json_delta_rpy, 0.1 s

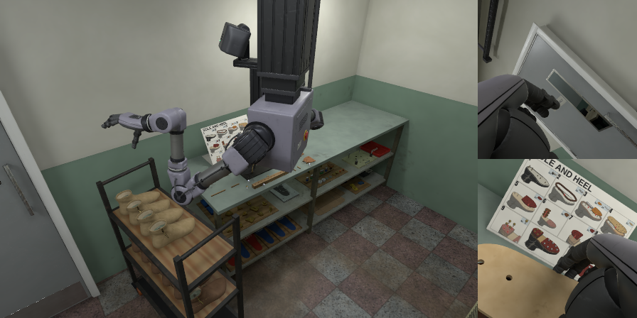R 365 -594 211, 9 6 -99, 84 -54 4, 84, tips 15 -4 124, 25 93 126, 5 97 125, -16 100 121, -37 91 108. L 513 339 733, 63 20 -75, -77 -1 -64, 96, tips 15 12 123, 26 -105 124, 5 -106 125, -16 -106 122, -40 -102 103. Base. Camera -322 1018 1232, 38 -75 -54, -90 -44 -3

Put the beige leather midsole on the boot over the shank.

{"right": {"position": {"x": -0.1, "y": -0.4, "z": -2.2}, "grip": 0.72}}
